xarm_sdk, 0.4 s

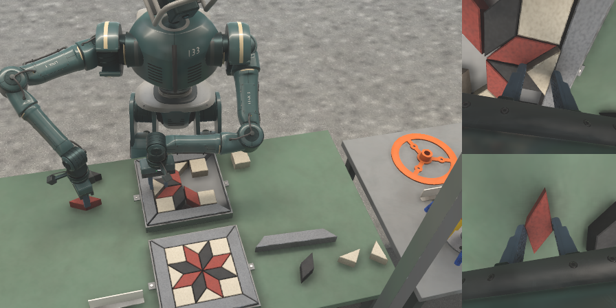R 395 -313 43, 0 0 -100, -89 -45 0, 40. L 356 -64 60, 0 0 -100, 17 -99 0, 39. Base. Camera 1531 1 1584, -65 10 -76, 8 100 6
right.set_servo_cartesian([394.8, -313.4, 42.9, 180.0, 0.2, -63.5])
right.set_gripper_position(308)
left.set_servo_cartesian([355.6, -64.2, 60.4, 179.8, -0.1, 9.7])
left.set_gripper_position(300)
base.move(0.0, 0.0, 0.0)

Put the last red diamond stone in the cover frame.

right.set_servo_cartesian([394.7, -313.3, 43.0, 180.1, 0.2, -63.4])
right.set_gripper_position(222)
left.set_servo_cartesian([354.7, -64.0, 53.2, 179.8, -0.1, 9.7])
left.set_gripper_position(215)
